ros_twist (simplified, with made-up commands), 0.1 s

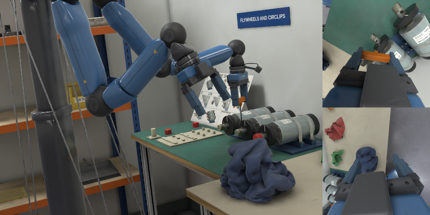R 506 -306 330, 43 -9 -90, -65 -72 -24, 94. L 574 337 210, -1 -1 -100, 43 90 -2, 75. Camera 595 -1547 562, -19 97 -18, 98 17 -11

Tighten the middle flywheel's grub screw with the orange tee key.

right_twist: {linear: {x: 0.000, y: 0.000, z: 0.000}, angular: {x: 0.00, y: 0.00, z: 0.00}}
right_gripper: {position: 0.094}
left_twist: {linear: {x: 0.002, y: 0.002, z: -0.024}, angular: {x: 0.00, y: 0.00, z: 0.00}}
left_gripper: {position: 0.065}
